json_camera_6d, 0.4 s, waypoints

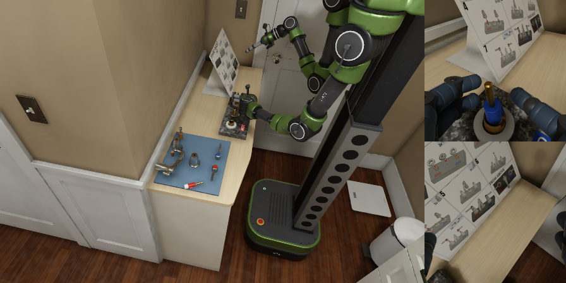R 267 -548 1535, -37 13 92, 85 -34 39, 126, tips 0 -75 146, 12 74 147, -12 74 147. L 155 -268 1510, -35 -38 86, 94 -14 31, 32, tips 0 25 145, 12 -23 146, -12 -24 147. Base. Camera 988, 5 -70 -71
{"right": {"position": [0.267, -0.548, 1.535], "rotation": [-0.368, -0.930, -0.014, 0.853, -0.344, 0.393], "gripper": 0.126, "thumb": [0.000, -0.075, 0.146], "index": [0.012, 0.074, 0.147], "middle": [-0.012, 0.074, 0.147]}, "left": {"position": [0.155, -0.268, 1.510], "rotation": [-0.003, -0.912, -0.411, 0.938, -0.144, 0.314], "gripper": 0.032, "thumb": [0.000, 0.025, 0.145], "index": [0.012, -0.023, 0.146], "middle": [-0.012, -0.024, 0.147]}, "base": [0.000, 0.000, 0.000]}

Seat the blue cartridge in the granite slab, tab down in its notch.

{"right": {"position": [0.267, -0.548, 1.536], "rotation": [-0.369, -0.929, -0.015, 0.853, -0.345, 0.392], "gripper": 0.126, "thumb": [0.000, -0.075, 0.146], "index": [0.012, 0.074, 0.147], "middle": [-0.012, 0.074, 0.147]}, "left": {"position": [0.154, -0.265, 1.515], "rotation": [-0.320, -0.928, -0.192, 0.764, -0.373, 0.526], "gripper": 0.032, "thumb": [0.000, 0.025, 0.145], "index": [0.012, -0.023, 0.146], "middle": [-0.012, -0.023, 0.147]}, "base": [0.000, 0.000, 0.000]}
